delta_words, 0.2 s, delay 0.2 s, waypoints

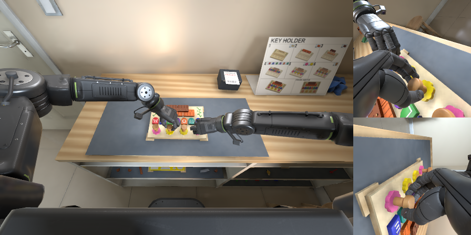R 99 509 311, -17 79 59, -96 0 -28, 19, tips 12 24 104, 20 56 105, 4 56 105, -8 33 52, -17 33 47. L -32 507 315, 0 100 0, -96 -1 28, 19, tips 13 -24 104, 20 -54 104, 5 -56 105, -8 -34 52, -17 -34 47. Base. Head 0 54. Camera 573, 0 81 59, 100 0 0

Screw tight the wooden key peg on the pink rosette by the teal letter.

R left 2 near 2 cw 9 close 15t505533484i498484495m500485494r500500497l500500498 L right 1 cw 7 close 15t503469485i498515495m499516493r500500498l500501499 B500500500
